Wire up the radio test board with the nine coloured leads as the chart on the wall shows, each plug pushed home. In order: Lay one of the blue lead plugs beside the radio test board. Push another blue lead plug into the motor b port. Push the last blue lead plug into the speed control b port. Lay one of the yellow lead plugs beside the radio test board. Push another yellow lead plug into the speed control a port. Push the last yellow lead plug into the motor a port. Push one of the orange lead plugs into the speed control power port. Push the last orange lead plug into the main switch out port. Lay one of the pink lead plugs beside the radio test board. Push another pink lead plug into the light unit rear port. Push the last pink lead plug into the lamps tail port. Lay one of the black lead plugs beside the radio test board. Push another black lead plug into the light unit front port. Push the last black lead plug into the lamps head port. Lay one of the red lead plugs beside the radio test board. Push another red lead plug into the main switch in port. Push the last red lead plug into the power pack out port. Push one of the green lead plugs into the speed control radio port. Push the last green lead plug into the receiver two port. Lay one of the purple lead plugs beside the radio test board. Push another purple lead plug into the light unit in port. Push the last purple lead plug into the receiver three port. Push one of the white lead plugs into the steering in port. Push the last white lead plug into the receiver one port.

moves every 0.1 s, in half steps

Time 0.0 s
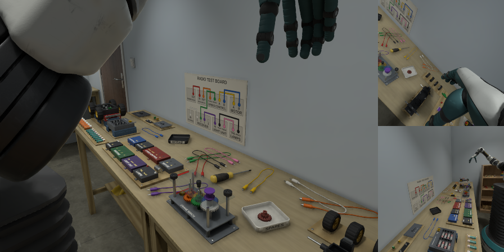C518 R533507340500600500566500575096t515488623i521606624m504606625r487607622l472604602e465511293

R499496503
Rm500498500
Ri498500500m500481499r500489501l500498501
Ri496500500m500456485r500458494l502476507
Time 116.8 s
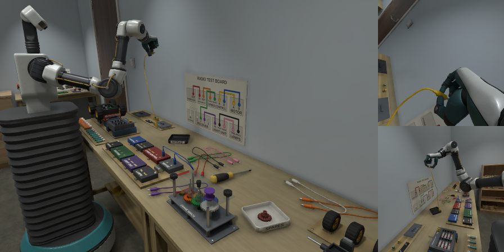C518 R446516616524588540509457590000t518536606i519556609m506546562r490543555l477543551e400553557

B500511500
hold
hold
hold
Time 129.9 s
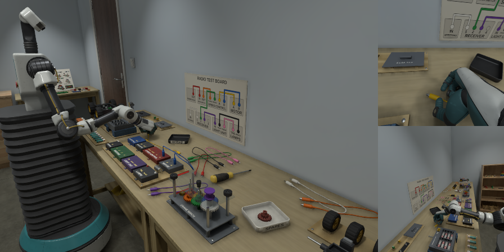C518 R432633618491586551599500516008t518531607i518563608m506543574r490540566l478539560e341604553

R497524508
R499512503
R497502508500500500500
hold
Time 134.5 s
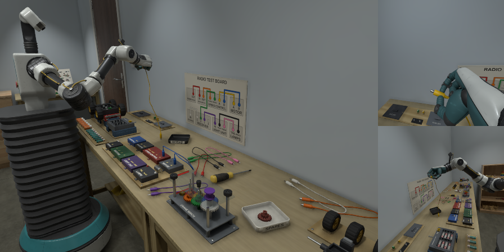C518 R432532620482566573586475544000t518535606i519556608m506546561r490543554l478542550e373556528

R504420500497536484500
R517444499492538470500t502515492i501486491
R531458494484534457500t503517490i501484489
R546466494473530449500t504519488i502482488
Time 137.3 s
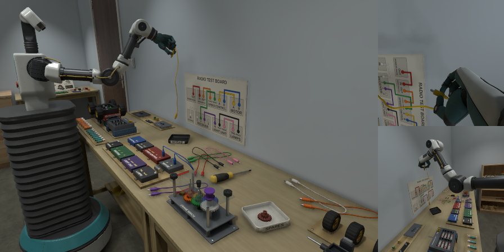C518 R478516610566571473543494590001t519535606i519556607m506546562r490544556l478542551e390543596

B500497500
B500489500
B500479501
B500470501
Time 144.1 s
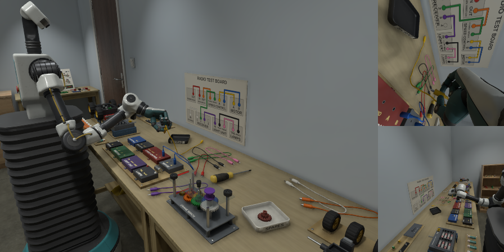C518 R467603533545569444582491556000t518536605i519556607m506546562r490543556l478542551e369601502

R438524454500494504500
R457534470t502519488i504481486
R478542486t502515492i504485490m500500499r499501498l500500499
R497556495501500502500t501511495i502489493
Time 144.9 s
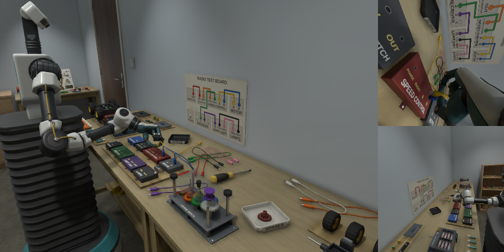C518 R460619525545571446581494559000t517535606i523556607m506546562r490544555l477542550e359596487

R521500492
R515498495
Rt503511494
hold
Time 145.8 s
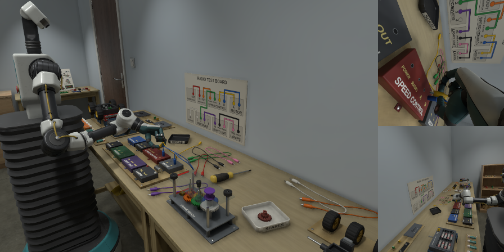C518 R463619524545571446581494559000t517535606i523556607m506546562r490544556l477542551e361595486

hold
hold
hold
hold
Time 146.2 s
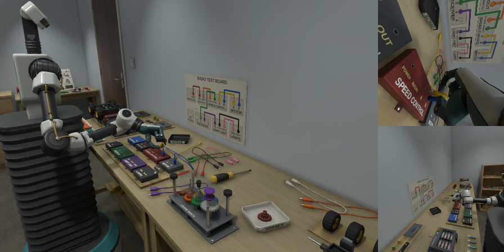C518 R463620524545571446581494559001t518535606i523556607m506546562r490544556l478542551e361595486

R505508502489500492500
R508520503482500486500
R504520505486500489500t504513493i498488493
R502510504493500495500t504512493i498489493
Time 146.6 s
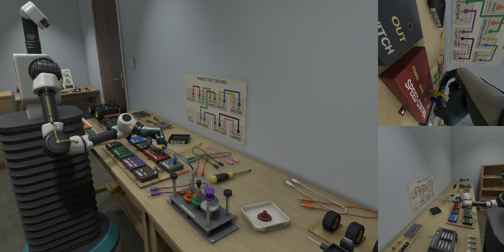C518 R465623524549563440580494559001t519535606i522556608m506546562r490544556l478542551e358600493

R500502500
Rt503512494
hold
hold
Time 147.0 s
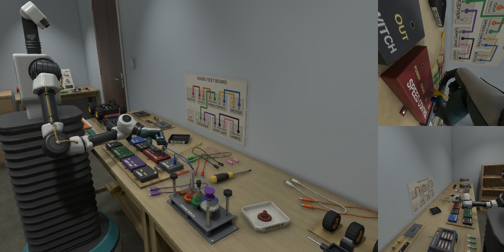C518 R465623524550563440580493559001t520535606i523556608m506546562r490544556l478542551e357600493

R499500503
R499502503
hold
Rt504514492i499487491
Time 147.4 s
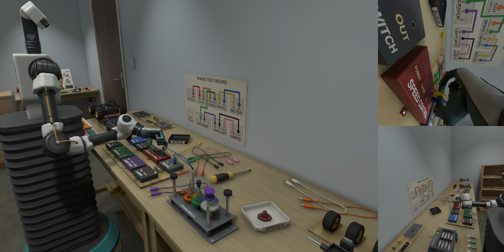C518 R465623524550562440580493559001t519535606i522556608m506546562r490544556l478542551e357600493

Rt504517490i499484489
Rt504519488i501483488
Rt505521487i503482488
Rt505523485i504481486
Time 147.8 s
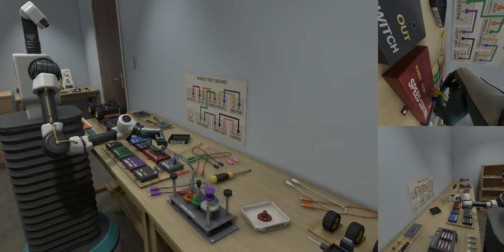C518 R465623524550563440580493560000t520536605i519556607m506546562r490544556l478542551e357600493

Rt504524484i504480485
Rt503523485
hold
R498500501
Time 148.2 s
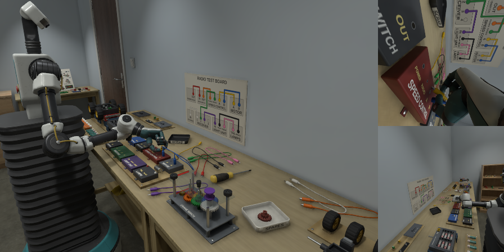C518 R465623524550563440580493559000t522536605i519556607m506546562r490544556l478542551e357600493

hold
hold
hold
hold
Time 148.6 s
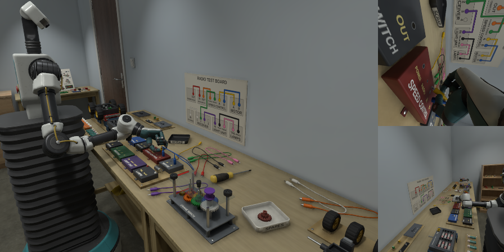C518 R465623524550563440580493559000t522536605i519556607m506546562r490544556l478542551e357600493

R496498491
R492498484
R491498486
Rt501522486i505479485
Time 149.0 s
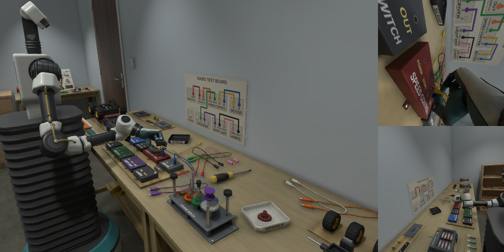C518 R464623522550563440580493559000t522536605i519556607m506546562r490544556l478542551e357598490

R497500499
R498500501t500521487i504480486
R495500504t500517490i504484489m500500499r500500499l500501499
R494500505t500515492i503486491
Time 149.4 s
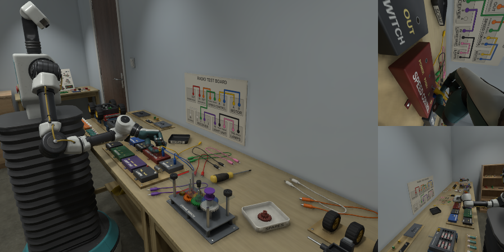C518 R463624522550563440580493559000t521536605i519556607m506546562r490543555l478542550e356598490

R492500506t500517490i504484489
R490500507t501519488i505481487m500500501l501500501
R491498509497500499500t501521486i505479485r500500501
R494498512496500497500t501522485i505478483
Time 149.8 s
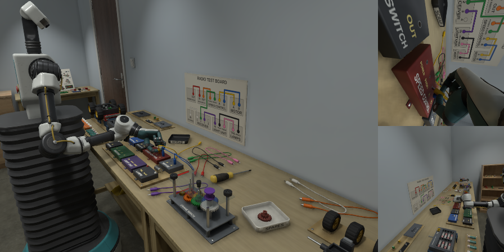C518 R462623522550562439580493559000t521537605i518557608m506546562r490543556l478542551e355599491

R498498514496500497500
R499498516496500497500
R497498517496500497500
R497498517
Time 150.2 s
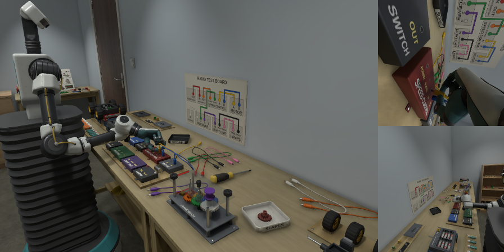C518 R462623524551559437580493559000t519537606i518557608m506546562r490543556l478542551e354602495

R497500512499500498500
hold
hold
R498500505
hold
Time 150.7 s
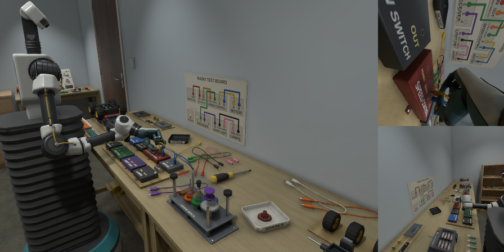C518 R462623525552558437580493559000t518537606i518557609m506546562r490543556l478542551e354603496

R499500507
R498502510497500499500i506477481
R496504511496500497500
R495506509495500494500
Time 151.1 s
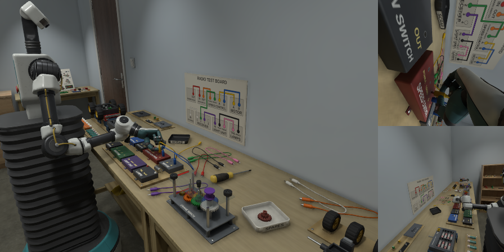C518 R462623526553556436580493559000t517536606i518557608m506546562r490543556l478542551e353603498

R496506506496500495500
hold
hold
R500504504500500500500
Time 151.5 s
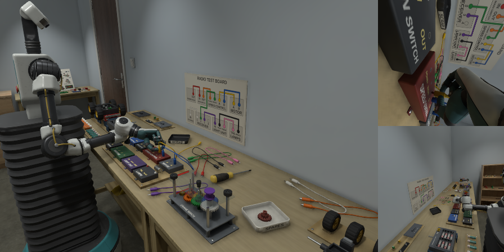C518 R462623526554554435580493560000t517536606i518557608m506546562r490543556l478542551e352604499

hold
hold
R499506503
R499510503
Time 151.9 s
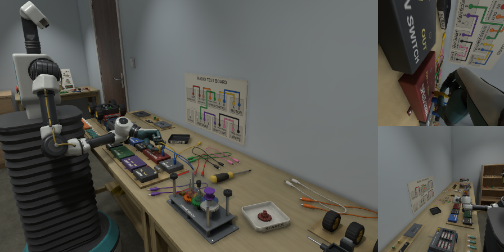C518 R462623526554553435580493560000t517536606i518557608m506546562r490543556l478542551e352604499

R498516501
R498520501
R498520501
hold
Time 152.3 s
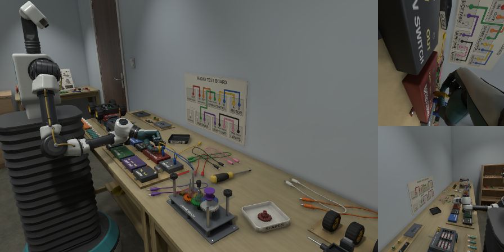C518 R462624526554553435580492560000t516536606i518557608m506546562r490543556l478542551e352604499

hold
R497520499
R497522499
R499520498
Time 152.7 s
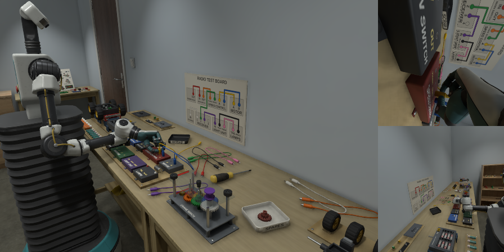C518 R462625526554553435580492560000t516536606i518557608m506546562r490543556l478542551e351604499

hold
hold
R498508501
R497502504
R498496505
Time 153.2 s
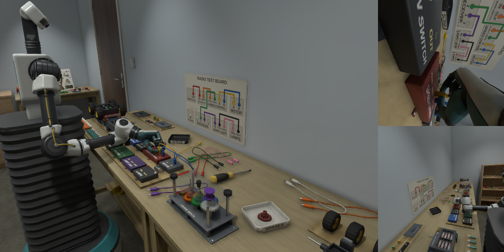C518 R462625526554554435580493560000t516536606i518557608m506546562r490543556l478542551e352604499

R498490505
R498490505t504523484i505477482
hold
R498496505
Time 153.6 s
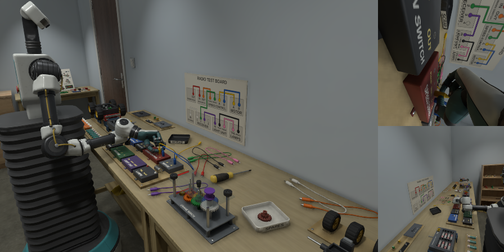C518 R462625526553554434580493560000t517536606i519557609m506546563r490543556l478542551e352604499

R498502505
hold
R498502505
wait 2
R498500505t502513492i503487492
R498498505t501500500i500499500
